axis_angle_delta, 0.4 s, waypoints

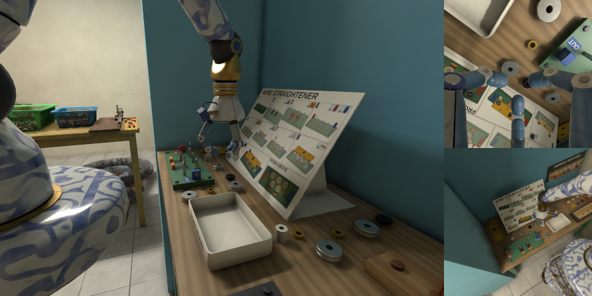R 462 123 106, 1 1 -100, -14 99 1, 30, tips 0 -23 132, 20 11 133, -20 11 132. Base. Camera 281 -360 280, 32 90 -29, 94 -33 1

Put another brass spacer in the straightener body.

position: 5.1 -15.8 -0.1; rotation: -0.01 0.01 -1.00 23.5; gripper: 3.0; thumb: 0.0 0.0 0.0; index: 0.1 0.0 0.0; middle: 0.1 0.0 0.0
base: 0.0 0.0 0.0
